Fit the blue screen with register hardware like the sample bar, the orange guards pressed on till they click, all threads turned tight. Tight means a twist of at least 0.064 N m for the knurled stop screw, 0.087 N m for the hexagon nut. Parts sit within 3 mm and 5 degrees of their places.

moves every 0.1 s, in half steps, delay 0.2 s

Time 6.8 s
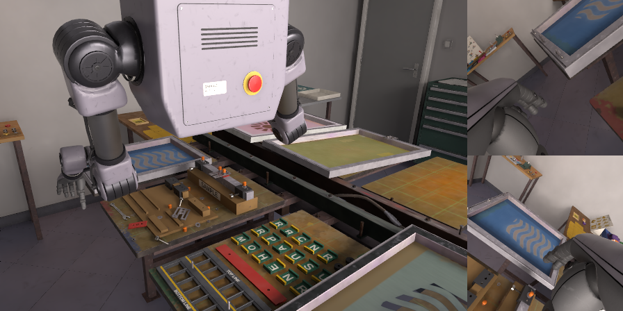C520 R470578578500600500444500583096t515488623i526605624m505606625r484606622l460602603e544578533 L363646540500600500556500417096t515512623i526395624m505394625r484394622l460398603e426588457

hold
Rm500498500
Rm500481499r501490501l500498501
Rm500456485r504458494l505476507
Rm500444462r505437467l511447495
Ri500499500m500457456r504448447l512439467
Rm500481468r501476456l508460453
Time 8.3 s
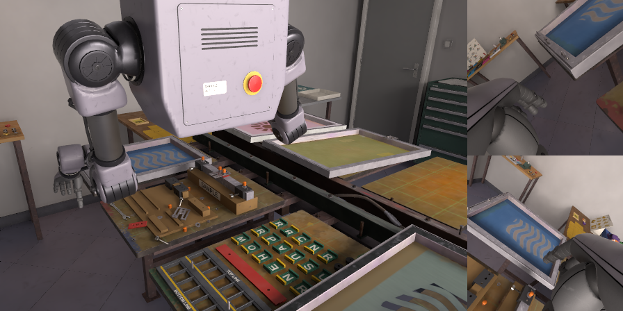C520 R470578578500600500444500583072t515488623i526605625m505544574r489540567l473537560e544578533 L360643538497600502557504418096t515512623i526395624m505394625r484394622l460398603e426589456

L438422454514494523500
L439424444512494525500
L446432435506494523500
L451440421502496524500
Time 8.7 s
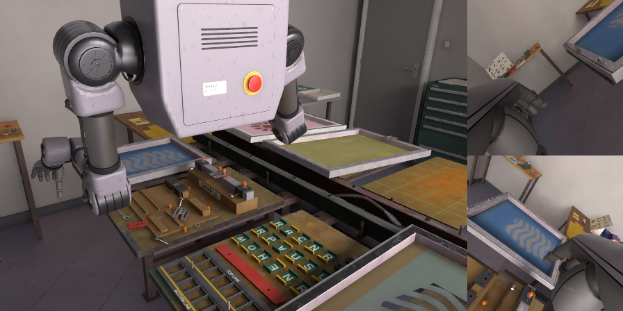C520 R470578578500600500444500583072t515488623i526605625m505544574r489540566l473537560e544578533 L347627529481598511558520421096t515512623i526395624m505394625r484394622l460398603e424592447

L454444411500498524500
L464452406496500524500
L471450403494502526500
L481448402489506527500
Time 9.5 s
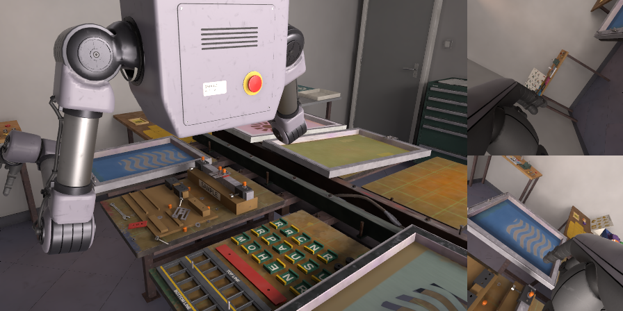C520 R470578578500600500444500583072t515488623i526605625m505544574r489540566l473537560e544578533 L332603492447585507545535418096t515512623i526395624m505394625r484394622l460398603e415593410

L532452439482522520500
L532462457482520516500
L527472472487516511500
L517484486491510505500
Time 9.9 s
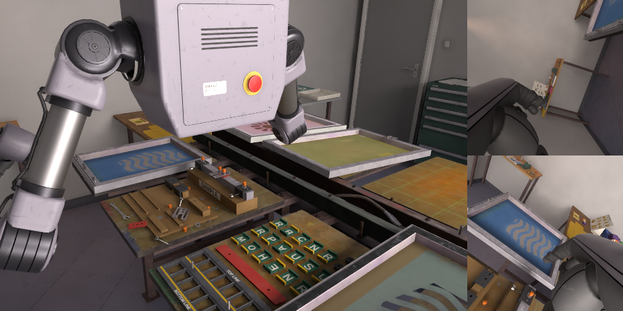C520 R470578578500600500444500583072t515488623i526605625m505544574r489540566l473537560e544578533 L337592478435576506527530408096t515512623i526395624m505394625r484394622l460398603e409584385

hold
hold
hold
B501499502
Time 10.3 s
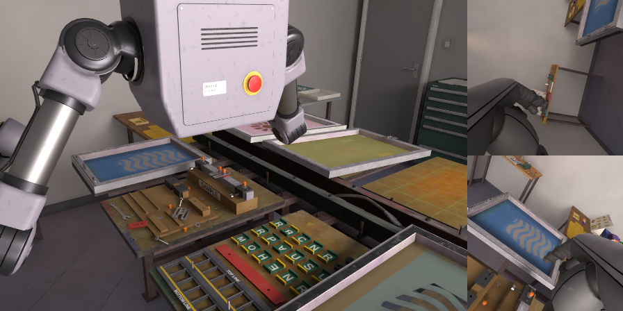C520 R470578578500600500444500583072t515488623i526605625m505544574r489540566l473537560e544578533 L340589475432574506520526405096t515512623i526395624m505394625r484394622l460398603e405577376

B502495507
B504490515
B507484523
B510478531
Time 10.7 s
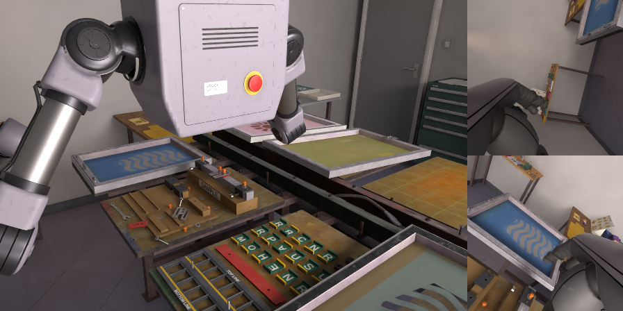C520 R469578579500600500443500582072t515488623i526605625m505544574r489540566l473537560e544578534 L340589474432574505521526406096t515512623i526395624m505394625r484394622l460398603e405577376

B512473539
B514469546
B517465553
B519460559
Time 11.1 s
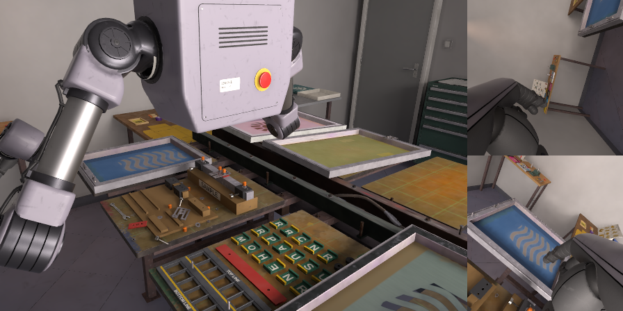C520 R462578586500600500436500577072t515488623i526605625m505544574r489540566l473537560e541578546 L344589469432574499530526408096t515512623i526395624m505394625r484394622l460398603e416577377

B521457564
B523453570
B525450575
L500500502 B526448577
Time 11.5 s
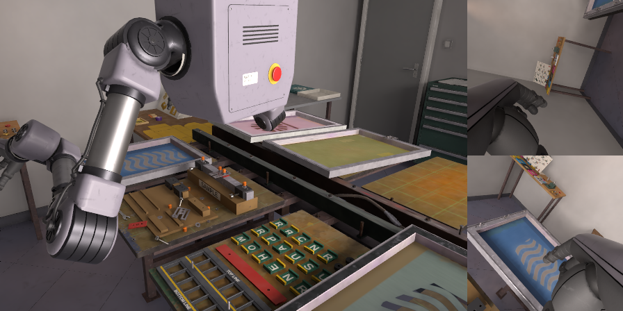C520 R447578595500600500424500565072t515488623i526605625m505544574r489540566l473537560e532578569 L350589460434574487545526415096t515512623i526395624m505394625r484394622l460398603e436577382

B528445582
B529443585
B530442587
B530442587
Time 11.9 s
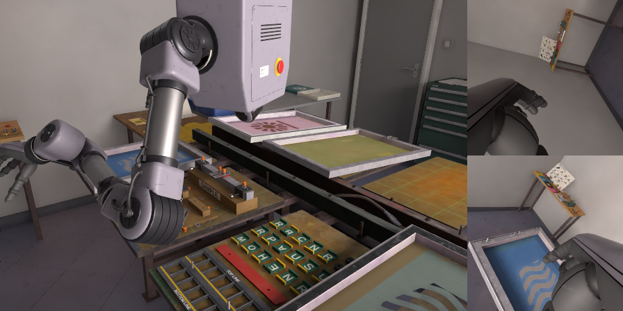C520 R425578605500600500411500546072t515488623i526605625m505544574r489540566l473537560e514578597 L361589451438574473563526427096t515512623i526395624m505394625r484394622l460398603e462577393

B530442588
B530442588
B530442587
B529443586
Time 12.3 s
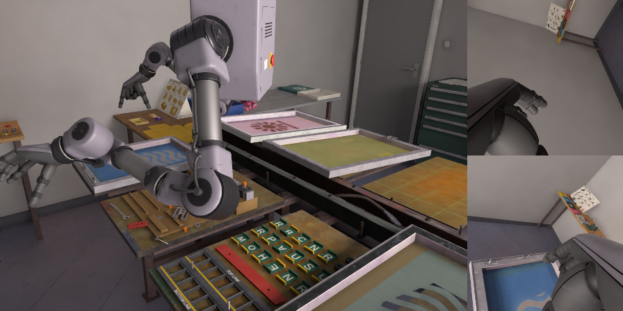C520 R398578609500600500402500522072t515488623i526605625m505544574r489540566l473537560e486578624 L375589444447574458580526445096t515512623i526395624m505394625r484394622l460398603e487577414

B528444584
B527446581
B526448577
B525450575
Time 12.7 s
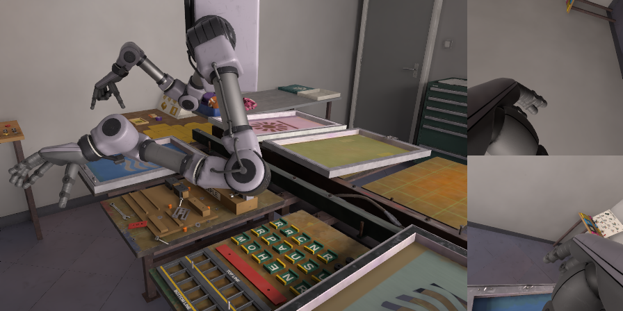C520 R373578606500600500400500497072t515488623i526605625m505544574r489540566l473537560e454578643 L390589441459574446591526466096t515512623i526395624m505394625r484394622l460398603e507577439

B523453569
B520458562
B519462557
B517465552
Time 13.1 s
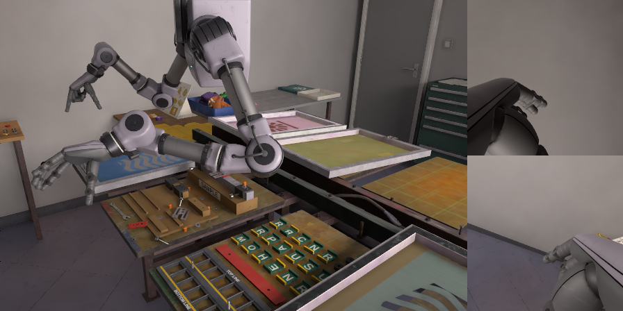C520 R352578599500600500403500477072t515488623i526605625m505544574r489540566l473537560e423578652 L403589441471574439596526486096t515512623i526395624m505394625r484394622l460398603e518577464

B514470544
B511475537
B509480531
B507484523
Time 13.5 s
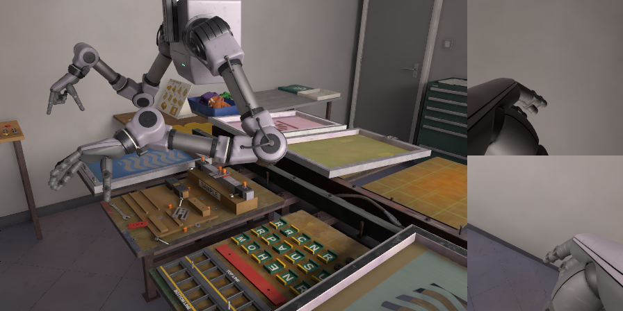C520 R339578592500600500407500463072t515488623i526605625m505544574r489540566l473537560e400578654 L412589443480574435597526500096t515512623i526395624m505394625r484394622l460398603e522577483

B504490515
B502495507
B499498505
B495496508
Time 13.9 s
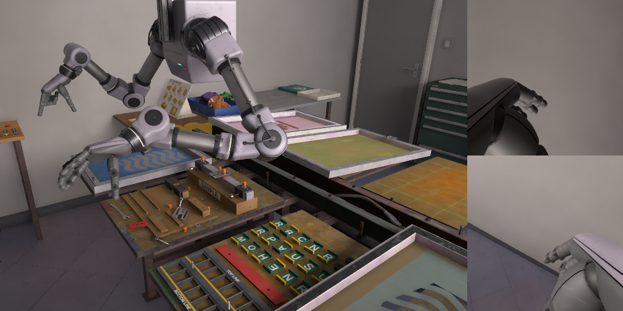C520 R333578588500600500409500458072t515488623i526605625m505544574r489540566l473537560e389578654 L415589444484574434596526505096t515512623i526395624m505394625r484394622l460398603e523577492

B489493516
B484489525
B480486533
B475483540
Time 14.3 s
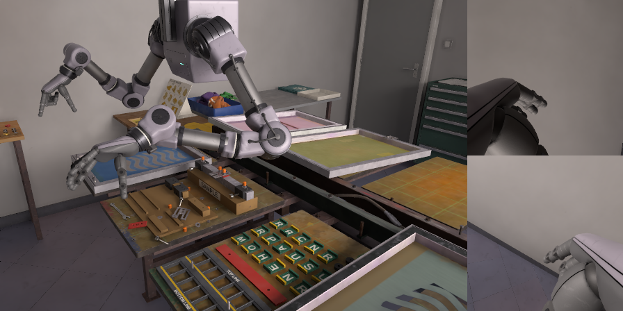C520 R335578587500600500411500455072t515488623i526605625m505544574r489540566l473537560e388578654 L422589445486574434596526509096t515512623i526395624m505394625r484394622l460398603e527577496

B470480547
B466476554
B463473561
B461471565
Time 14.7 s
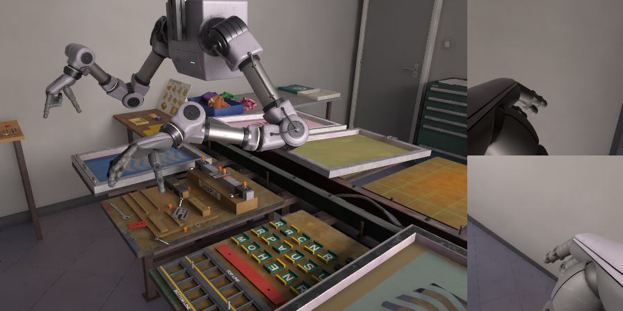C520 R342578582500600500417500444072t515488623i526605625m505544574r489540566l473537560e387578655 L445589452494574433595526520096t515512623i526395624m505394625r484394622l460398603e542577513

B458469570
B454466576
B452464581
B451463581
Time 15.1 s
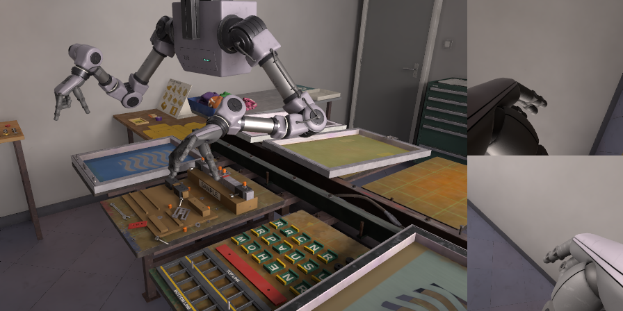C520 R353578576500600500429500430072t515488623i526605625m505544574r489540566l473537560e384578657 L479589468507574433589526538096t515512623i526395624m505394625r484394622l460398603e562577545

B450462583
B449461585
B448460588
B446460590
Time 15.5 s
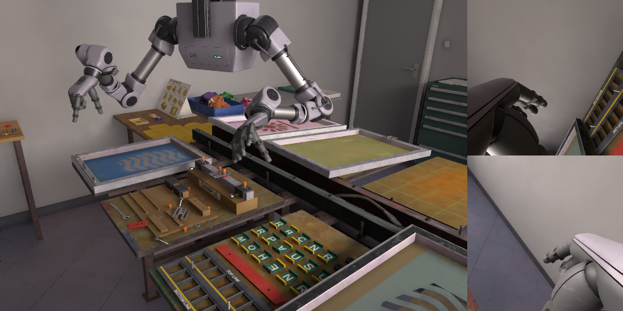C520 R369578573500600500448500415072t515488623i526605625m505544574r489540566l473537560e380578658 L517589498523574436578526558096t515512623i526395624m505394625r484394622l460398603e580577591

B447460588
B448461587
B448461586
B450463583
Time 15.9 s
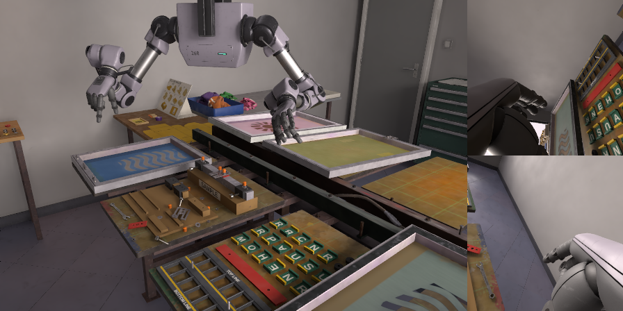C520 R387578573500600500471500404072t515488623i526605625m505544574r489540566l473537560e376578658 L549589537538574444561526575096t515512623i526395624m505394625r484394622l460398603e586577643

B452464580
B454466576
B456467573
B459470568
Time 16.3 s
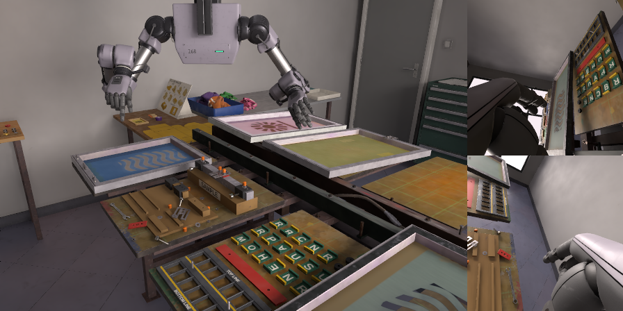C520 R402578577500600500494500400072t515488623i526605625m505544574r489540566l473537560e371578657 L568589581550574455541526587096t515512623i526395624m505394625r484394622l460398603e579577693

B463473562
B467476555
B470479549
B473481543
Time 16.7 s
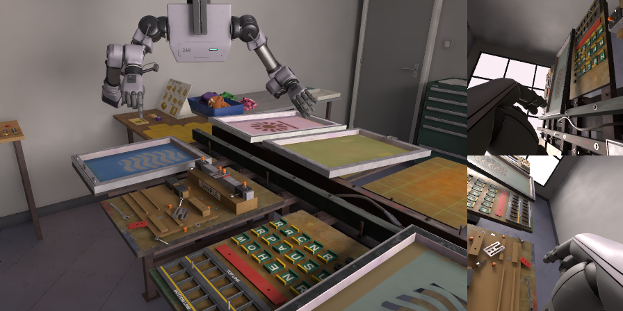C520 R414578583500600500513500401072t515488623i526605625m505544574r489540566l473537560e368578656 L576589618558574465524526594096t515512623i526395624m505394625r484394622l460398603e564577732

B478485535
B483489527
B488492520
B493495512
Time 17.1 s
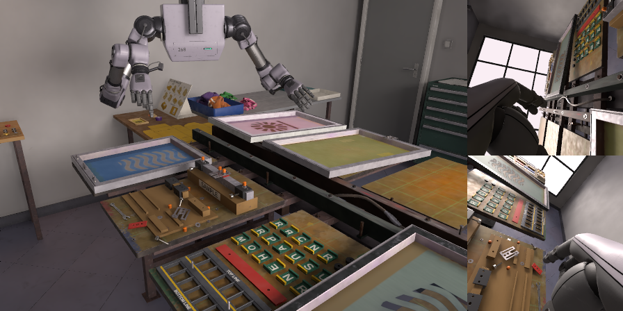C520 R420578588500600500525500403072t515488623i526605625m505544574r489540566l473537560e366578655 L577589641561574472513526596096t515512623i526395624m505394625r484394622l460398603e551577755

hold
hold
hold
hold
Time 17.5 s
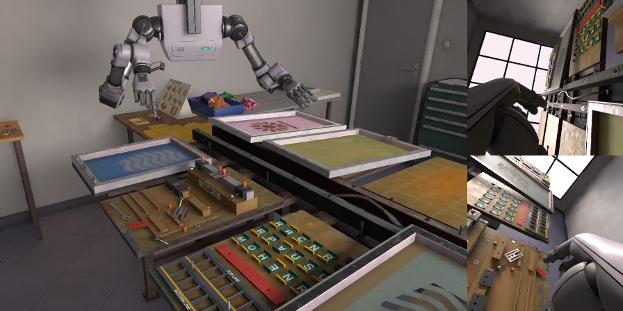C520 R421578589500600500528500404072t515488623i526605625m505544574r489540566l473537560e365578654 L577589647562574474510526596096t515512623i526395624m505394625r484394622l460398603e546577761

hold
hold
R502500500500500498500
R506500503500500496500
R511502507503498490500
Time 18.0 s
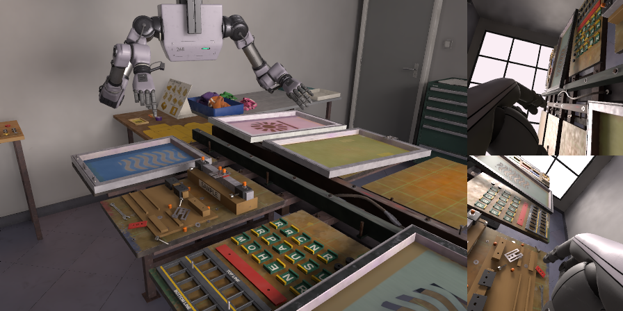C520 R422578589500600500527500404072t515488623i526605625m505544574r489540566l473537560e365578654 L577589647562574474510526596096t515512623i526395624m505394625r484394622l460398603e546577761

R517504512503498486500
R523504514506498480500
R528502519508500477500
R532500523511500471500
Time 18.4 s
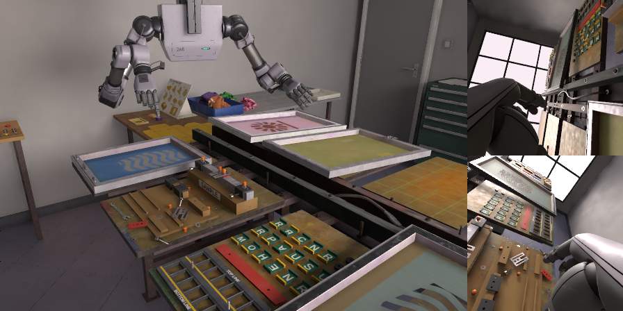C520 R425578590507600502528500404072t515488623i526605625m505544574r489540566l473537560e364578655 L577589647562574474510526596096t515512623i526395624m505394625r484394622l460398603e546577761

R538496528513500465500
R539494534518500461500
R541488536522502456500
R541480540526504452500
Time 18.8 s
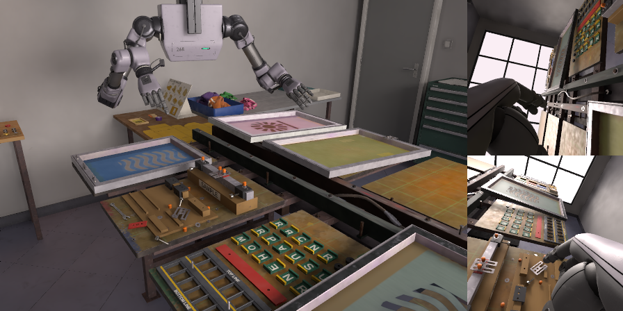C520 R433578596529595510529501404072t515488623i526605625m505544574r489540566l473537560e362579658 L577589647562574474510526596096t515512623i526395624m505394625r484394622l460398603e546577761

R540472542531506447500
R538462542535508443500
R530454541544510440500
R523444536550512436500
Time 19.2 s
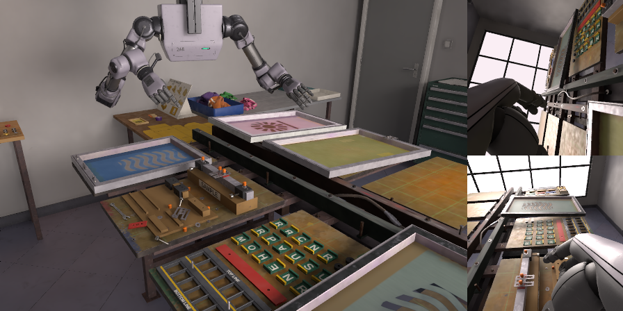C520 R442573605560576525527510404072t515488623i526605625m505544574r489540566l473537560e359579662 L577589647562574474510526596096t515512623i526395624m505394625r484394622l460398603e546577761

R514434527558514435500
R503426516564518432500
R488422503573520430500
R471424485581522429500
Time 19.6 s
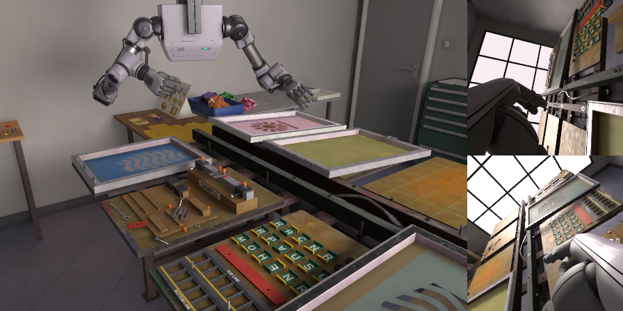C520 R448558612588529538528533410072t515488623i526605625m505544574r489540566l473537560e353579668 L577589647562574474510526596096t515512623i526395624m505394625r484394622l460398603e546577761

R455428466587522428500
R440438448593524426500
R424456431597526428500
R407476415605528425500
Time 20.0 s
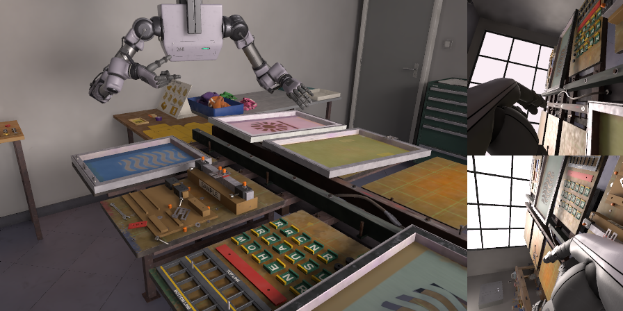C520 R441540607591464521540563434072t515488623i526605625m505544574r489540566l473537560e347577674 L577589647562574474510526596096t515512623i526395624m505394625r484394622l460398603e546577761

R392504404609530424500
R386536401609532424500
R377570400613534424500
R372600410616536422500
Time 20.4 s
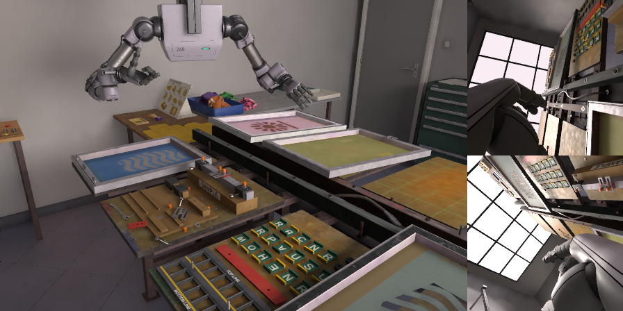C520 R420535587559429462568569475072t515488623i526605625m505544574r489540566l473537560e341573681 L577589647562574474510526596096t515512623i526395624m505394625r484394622l460398603e546577761

R372626424616538422500
R384638447610540422500
R405636465602542417500
R440624480594542414500
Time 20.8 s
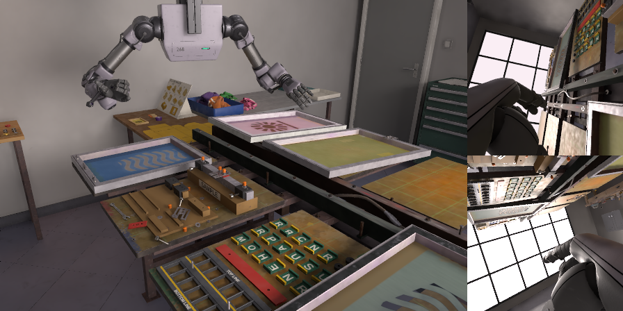C520 R392558568510466406594533499072t515488623i526605625m505544574r489540566l473537560e335569687 L577589647562574474510526596096t515512623i526395624m505394625r484394622l460398603e546577761

R483602488586540413500
R523588492580532419500
R545582490572524436500
R549586490566516460500
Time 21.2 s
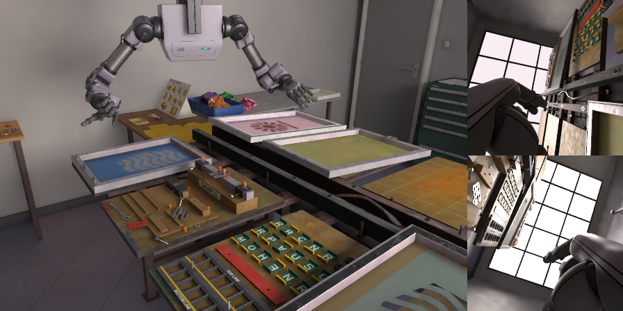C520 R381585564483534407595480476072t515488623i526605625m505544574r489540566l473537560e338572690 L577589647562574474510526596096t515512623i526395624m505394625r484394622l460398603e546577761

R543590492560508483500
R538590497556498497500
R544584504552490503500
R553572511550482505500
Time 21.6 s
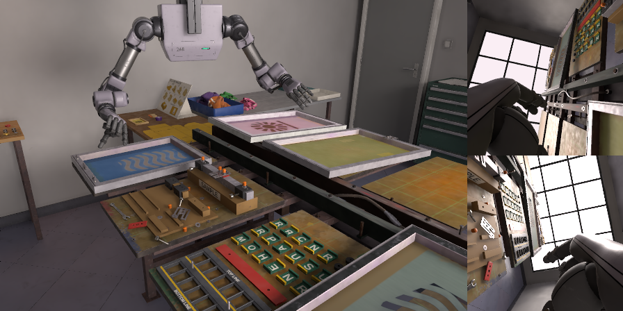C520 R391605563488574434585473455072t515488623i526605625m505544574r489540566l473537560e353583683 L577589647563574474510526596096t515512623i526395624m505394625r484394622l460398603e546577761

R563558518546476502500
R568540522542472500500
R572530527538468497500
R572516529533466495500
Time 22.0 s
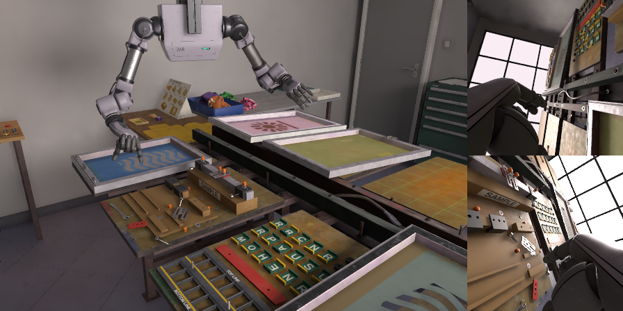C520 R402619567493592461591490461072t515488623i526605625m505544574r489540566l473537560e368587673 L577589647563574474510526596096t515512623i526395624m505394625r484394622l460398603e546577761

R570506530529464495500
R568498530527464494500
R562494530523466494500
R556488527519468494500
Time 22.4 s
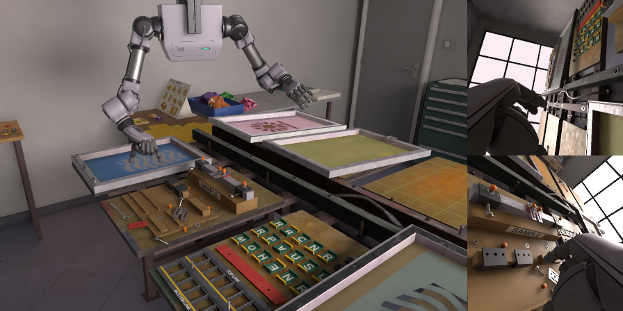C520 R418623574503598482598494482072t515488623i526605625m505544574r489540566l473537560e380588663 L577589647563574474510526596096t515512623i526395624m505394625r484394622l460398603e546577761

R546486524517470493500
R540484522515472493500
R534484519511476495500
R529486517509482495500
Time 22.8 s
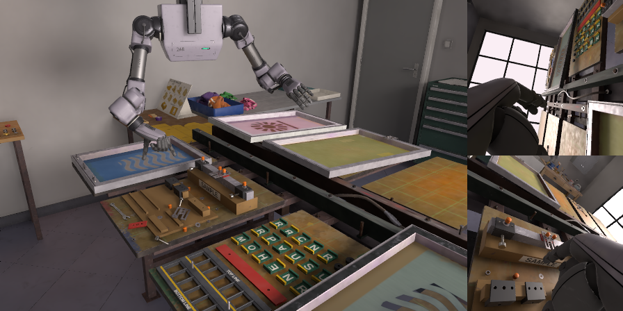C520 R429620580510599497599490504072t515488623i526605625m505544574r489540566l473537560e389586656 L577589647563574474510526596096t515512623i526395624m505394625r484394622l460398603e546577761

R521490512506486497500
R511492507504490498500
R508496505502494498500
hold
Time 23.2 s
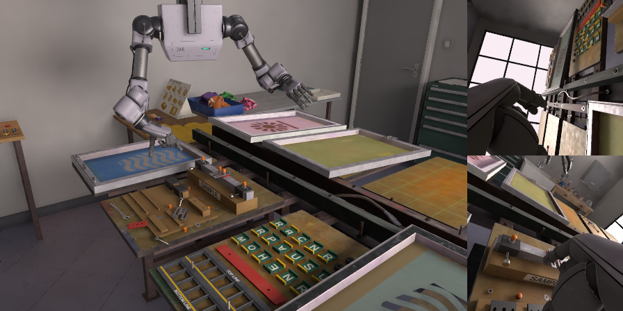C520 R434618583513599503598487516072t515488623i526605625m505544574r489540566l473537560e393584653 L577589647562574474510526596096t515512623i526395624m505394625r484394622l460398603e546577761

R500500500
hold
hold
R500524500500484500500t500502501i500498501
R500546498500468500500t500505501i500495501
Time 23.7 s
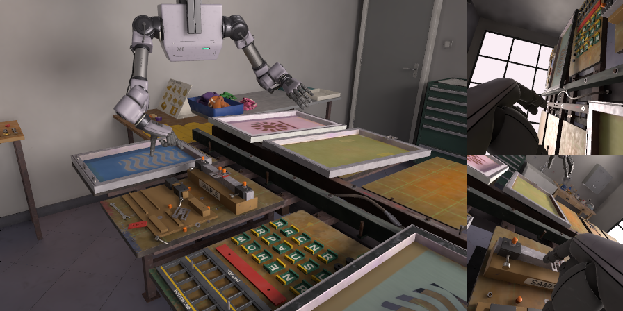C520 R435617583513599504597486518072t515488623i526605625m505544574r489540566l473537560e394584652 L577589647562574474510526596096t515512623i526395624m505394625r484394622l460398603e546577761

R500554498500462500500t500508501i499491501
R500544498500468502500t500511501i499490500
R500530500500478502500t500512501i499490500
Ri499490500
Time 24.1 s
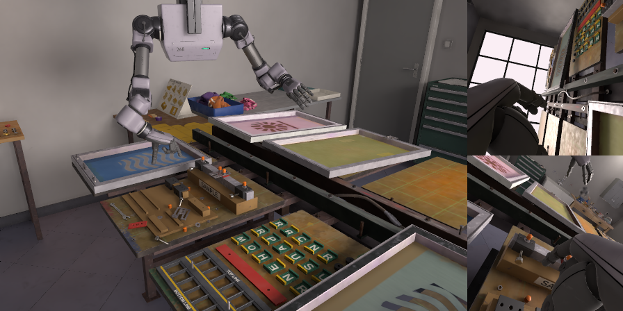C520 R435626583512599507592486537063t515493624i525598626m505544574r489540566l473537560e398581648 L577589647563574474510526596096t515512623i526395624m505394625r484394622l460398603e546577761

Ri499490500
Rt500501498i500495500
Rt500504499i500495500
Rt500508500
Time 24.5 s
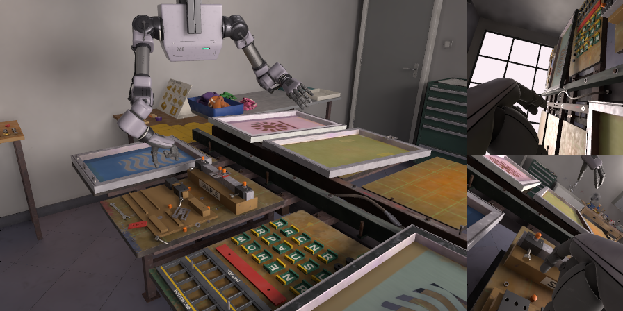C520 R435628583511599508589487543045t515504625i524585626m505544574r489540566l473537560e401579645 L577589647562574474510526596096t515512623i526395624m505394625r484394622l460398603e546577761

Rt500505500i500492499m500500499
Rt500520498i498478496m500500497r500500498l500500498
Rt500499500i500501500m500499500r500501500l500501500
Rt500498500i501505501m500500501r500500501
Rt500493501i501512502r500500501l500500501
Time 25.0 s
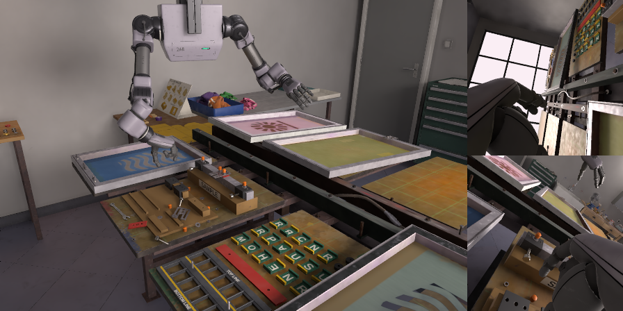C520 R435628583511599508589487543031t515513625i523574625m505544573r489540566l473537559e401579645 L577589647562574474510526596096t515512623i526395624m505394625r484394622l460398603e546577761

Rt500498500
Ri500502500
hold
hold
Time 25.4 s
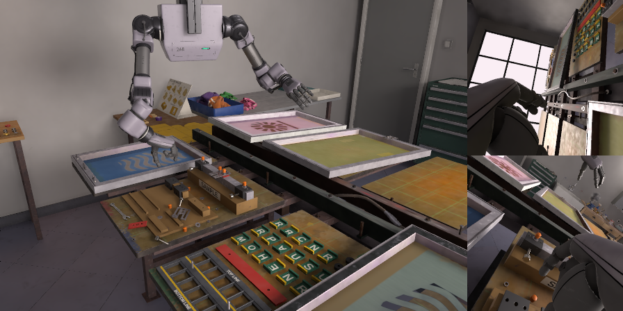C520 R435628583511599508589487543035t515512625i524581626m505544574r489540566l473538560e401579645 L577589647562574474510526596096t515512623i526395624m505394625r484394622l460398603e546577761

hold
R502514502
R506532505
R508548505
R508554505
R508554505
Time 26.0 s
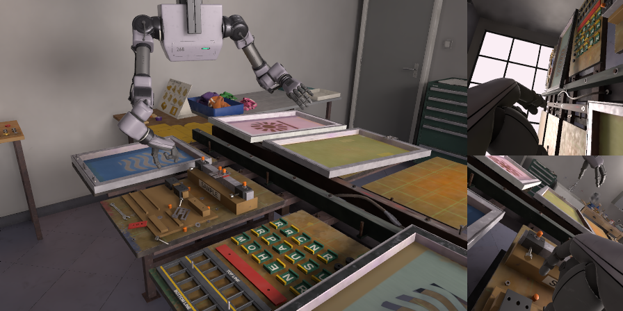C520 R435631584511599508589486543035t515512625i524581626m505544574r489540566l473538560e401579645 L577589647562574474510526596096t515512623i526395624m505394625r484394622l460398603e546577761

R508552505
R506548503
R506544503
R504534502
